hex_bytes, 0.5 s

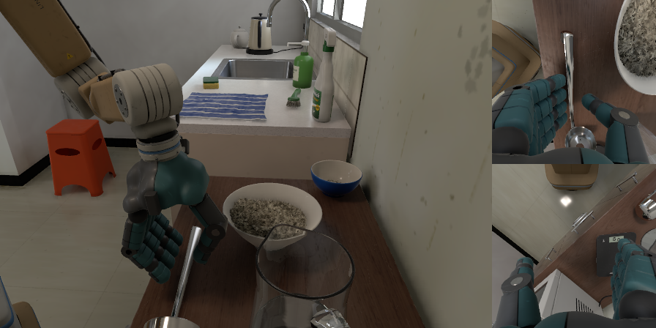R -211 221 39, 0 100 0, 75 0 67, 156, tips 0 -96 181, 43 93 184, 14 93 184, -14 93 184, -43 93 184. L -101 387 444, 11 99 -1, 99 -11 -7, 29, tips 0 29 180, 43 -26 183, 14 -26 183, -14 -26 183, -43 -26 183. Camera 1274, 0 45 89, 100 -1 0

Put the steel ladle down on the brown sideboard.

7FC80180380080080000080080080080080080080080080080080080080080080080285F4568B1810800CB78008008008007F47FA8007F47FA8007FC80D800800800
